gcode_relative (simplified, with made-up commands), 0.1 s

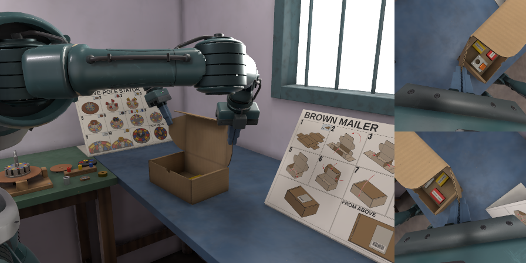R 590 -160 185, 21 39 -90, 84 -54 -4, 2. L 589 156 188, 21 -40 -89, -84 -54 4, 2. Base. Camera -71 -804 451, 61 75 -25, 77 -64 -2

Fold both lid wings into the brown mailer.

T1 G91 G1 X-3.4 Y3.2 Z0.2 A-0.4 B-0.2 C-4.2 S0.4
T2 G91 G1 X-3.6 Y-2.8 Z0.2 A0.2 B0.2 C4.2 S0.0
